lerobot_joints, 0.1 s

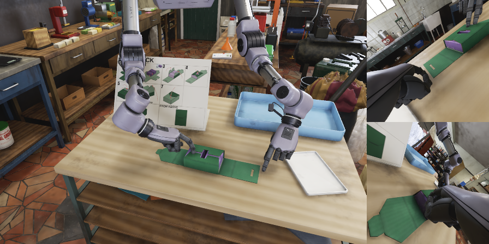R joints 22 5 67 56 -81 -97, 523 -156 896, 18 23 -96, 3 97 24, 17, tips 33 78 95, 27 111 121, 5 110 127, -11 37 59, -27 36 55. L joints 35 0 44 33 -58 -53, 603 177 870, -8 -7 -99, -74 67 1, 0, tips 33 -79 95, 26 -110 121, 5 -40 64, -11 -38 59, -27 -36 55. Torso joints 631. Base. Camera 1217 -285 1467, -83 19 -53, 23 97 -1
{"right_j1.pos": 21.5, "right_j2.pos": 4.6, "right_j3.pos": 67.3, "right_j4.pos": 55.6, "right_j5.pos": -81.4, "right_j6.pos": -96.7, "right_grip.pos": 18, "right_thumb_x.pos": 33.0, "right_thumb_y.pos": 78.4, "right_thumb_z.pos": 94.7, "right_index_x.pos": 26.6, "right_index_y.pos": 111.2, "right_index_z.pos": 120.7, "right_middle_x.pos": 5.0, "right_middle_y.pos": 109.7, "right_middle_z.pos": 126.6, "right_ring_x.pos": -11.2, "right_ring_y.pos": 37.2, "right_ring_z.pos": 59.1, "right_little_x.pos": -26.8, "right_little_y.pos": 36.1, "right_little_z.pos": 54.7, "left_j1.pos": 34.6, "left_j2.pos": -0.1, "left_j3.pos": 44.1, "left_j4.pos": 32.9, "left_j5.pos": -57.8, "left_j6.pos": -52.8, "left_grip.pos": 0, "left_thumb_x.pos": 33.1, "left_thumb_y.pos": -78.6, "left_thumb_z.pos": 94.6, "left_index_x.pos": 26.4, "left_index_y.pos": -110.0, "left_index_z.pos": 121.5, "left_middle_x.pos": 5.0, "left_middle_y.pos": -40.0, "left_middle_z.pos": 63.7, "left_ring_x.pos": -11.2, "left_ring_y.pos": -37.5, "left_ring_z.pos": 58.7, "left_little_x.pos": -26.8, "left_little_y.pos": -36.1, "left_little_z.pos": 54.7, "t1.pos": 631.0, "forward.pos": 0.0, "left.pos": 0.0, "turn_left.pos": 0.0}

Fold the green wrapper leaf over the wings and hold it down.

{"right_j1.pos": 21.4, "right_j2.pos": 3.8, "right_j3.pos": 66.9, "right_j4.pos": 53.1, "right_j5.pos": -80.9, "right_j6.pos": -96.3, "right_grip.pos": 15, "right_thumb_x.pos": 33.0, "right_thumb_y.pos": 78.3, "right_thumb_z.pos": 94.7, "right_index_x.pos": 26.2, "right_index_y.pos": 110.2, "right_index_z.pos": 120.9, "right_middle_x.pos": 5.0, "right_middle_y.pos": 104.7, "right_middle_z.pos": 126.6, "right_ring_x.pos": -11.0, "right_ring_y.pos": 37.3, "right_ring_z.pos": 59.0, "right_little_x.pos": -26.5, "right_little_y.pos": 36.1, "right_little_z.pos": 54.7, "left_j1.pos": 34.1, "left_j2.pos": -0.4, "left_j3.pos": 43.8, "left_j4.pos": 32.8, "left_j5.pos": -57.0, "left_j6.pos": -53.0, "left_grip.pos": 0, "left_thumb_x.pos": 33.7, "left_thumb_y.pos": -79.0, "left_thumb_z.pos": 94.9, "left_index_x.pos": 26.1, "left_index_y.pos": -109.2, "left_index_z.pos": 121.5, "left_middle_x.pos": 5.0, "left_middle_y.pos": -40.0, "left_middle_z.pos": 63.6, "left_ring_x.pos": -11.0, "left_ring_y.pos": -37.6, "left_ring_z.pos": 58.6, "left_little_x.pos": -26.8, "left_little_y.pos": -36.2, "left_little_z.pos": 54.6, "t1.pos": 630.5, "forward.pos": 0.1, "left.pos": 0.2, "turn_left.pos": 0.0}
